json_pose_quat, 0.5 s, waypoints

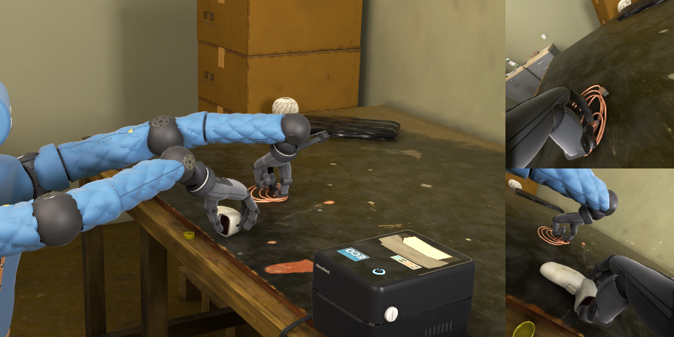R 609 298 29, 3 28 -96, 71 67 22, 41, tips 16 18 123, 27 82 125, 6 69 124, -15 69 121. L 636 567 5, 7 7 -100, 82 -57 2, 0, tips 17 -36 108, 25 -56 109, 6 -44 64, -13 -42 58. Camera 1136 -1309 670, -27 92 -29, 96 29 2
{"right": {"position": [0.609, 0.298, 0.029], "rotation": [0.042, -0.382, -0.913, -0.137], "gripper": 0.041, "thumb": [0.016, 0.018, 0.123], "index": [0.027, 0.082, 0.125], "middle": [0.006, 0.069, 0.124], "ring": [-0.015, 0.069, 0.121]}, "left": {"position": [0.636, 0.567, 0.005], "rotation": [0.013, -0.886, -0.461, -0.048], "gripper": 0.000, "thumb": [0.017, -0.036, 0.108], "index": [0.025, -0.056, 0.109], "middle": [0.006, -0.044, 0.064], "ring": [-0.013, -0.042, 0.058]}}

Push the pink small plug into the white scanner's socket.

{"right": {"position": [0.608, 0.299, 0.027], "rotation": [0.038, -0.381, -0.913, -0.139], "gripper": 0.026, "thumb": [0.020, 0.046, 0.116], "index": [0.025, 0.060, 0.121], "middle": [0.006, 0.065, 0.123]}, "left": {"position": [0.634, 0.566, 0.022], "thumb": [0.019, -0.046, 0.103], "index": [0.024, -0.047, 0.103], "middle": [0.006, -0.045, 0.063], "ring": [-0.013, -0.042, 0.056]}}
